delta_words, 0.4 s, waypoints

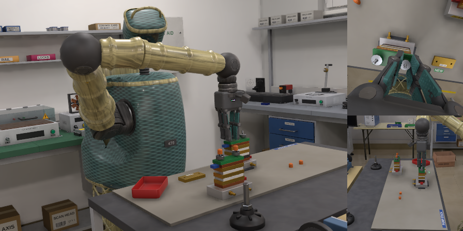R 173 275 1337, 0 100 0, -89 0 -45, 18. Camera 410, -1 15 99, 100 6 0

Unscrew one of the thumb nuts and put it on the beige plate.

R away 2 tipaway 1 ccw 41 close 18
